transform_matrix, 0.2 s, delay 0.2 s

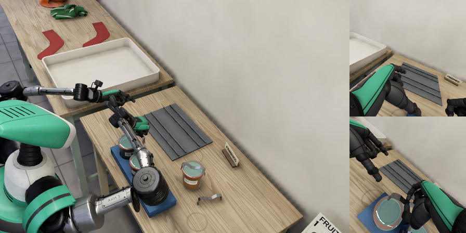R 515 35 165, -1 13 -99, 99 11 0, 2, tips 18 34 107, 20 56 108, 7 45 66, -10 42 59, -21 41 53. L 559 170 197, 39 -67 -63, -86 -50 0, 71, tips 15 12 123, 15 -105 123, 6 -44 74, -9 -40 66, -21 -39 60. Base. Camera -8 -814 1186, 48 56 -68, 78 -62 5
right matrix: -0.114 0.993 -0.013 0.515 0.985 0.114 0.125 0.035 0.126 0.002 -0.992 0.165; gripper: 0.002; thumb: 0.018 0.034 0.107; index: 0.020 0.056 0.108; middle: 0.007 0.045 0.066; ring: -0.010 0.042 0.059; little: -0.021 0.041 0.053
left matrix: 0.319 -0.864 0.389 0.559 -0.545 -0.503 -0.671 0.170 0.776 0.002 -0.631 0.197; gripper: 0.071; thumb: 0.015 0.012 0.123; index: 0.015 -0.105 0.123; middle: 0.006 -0.044 0.074; ring: -0.009 -0.040 0.066; little: -0.021 -0.039 0.060
base: 0.000 0.000 0.000

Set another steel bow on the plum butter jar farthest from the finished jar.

right matrix: -0.212 0.977 -0.028 0.490 0.969 0.214 0.124 0.055 0.127 -0.001 -0.992 0.153; gripper: 0.000; thumb: 0.019 0.043 0.102; index: 0.021 0.049 0.104; ring: -0.010 0.042 0.058
left matrix: 0.318 -0.864 0.389 0.559 -0.545 -0.503 -0.671 0.170 0.776 0.001 -0.631 0.198; middle: 0.006 -0.043 0.074; little: -0.021 -0.039 0.059
